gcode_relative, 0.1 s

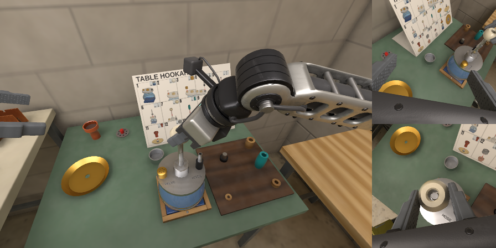R 381 13 288, 31 53 -79, 86 -51 0, 43. L 361 290 365, 58 -58 -57, -71 -71 0, 110. Base. Head 0 43. Camera 123 0 559, 73 0 -68, 0 -100 0

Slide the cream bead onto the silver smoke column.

T1 G91 G1 X0.0 Y0.0 Z-5.2 A0.0 B0.0 C0.0 S33.3
